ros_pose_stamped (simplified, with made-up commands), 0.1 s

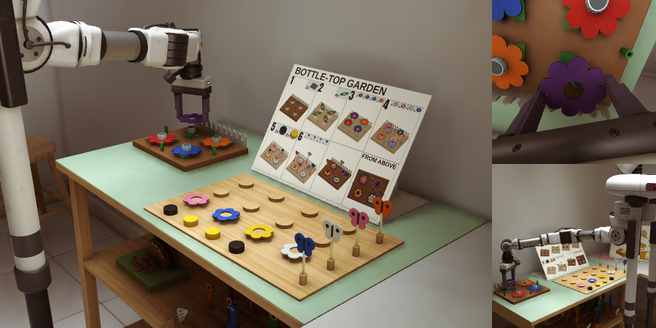R 890 181 80, 0 -1 -100, -19 98 -1, 78. Base. Camera -361 -993 601, 73 57 -37, 61 -79 0
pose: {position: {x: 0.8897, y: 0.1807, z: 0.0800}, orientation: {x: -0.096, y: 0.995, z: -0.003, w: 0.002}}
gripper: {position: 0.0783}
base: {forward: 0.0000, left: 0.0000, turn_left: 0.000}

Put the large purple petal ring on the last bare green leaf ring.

pose: {position: {x: 0.8938, y: 0.1896, z: 0.0649}, orientation: {x: -0.090, y: 0.996, z: -0.003, w: 0.008}}
gripper: {position: 0.0694}
base: {forward: -0.0001, left: -0.0001, turn_left: 0.000}
